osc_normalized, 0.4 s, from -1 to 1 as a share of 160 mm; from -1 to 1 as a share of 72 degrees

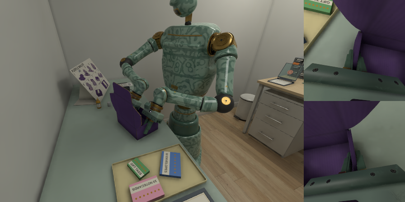R 509 -75 830, 57 -10 -82, -1 -99 11, 13. L 515 126 834, 57 -1 -82, -2 -100 0, 9. Base. Camera 865 596 1314, -58 -67 -46, -76 65 -1

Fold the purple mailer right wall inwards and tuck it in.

[-0.004, -0.009, -0.072, -0.012, 0.002, 0.005, 0.51, 0.000, 0.000, 0.000, 0.000, 0.000, 0.000, 0.99, 0.000, 0.000, 0.000]
